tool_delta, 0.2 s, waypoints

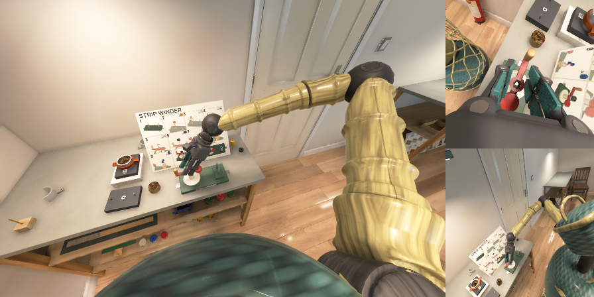R -155 523 395, -52 81 -26, -44 1 90, 30. Base. Camera 635, 0 71 70, 100 0 0

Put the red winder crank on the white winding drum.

R501499502499495499488
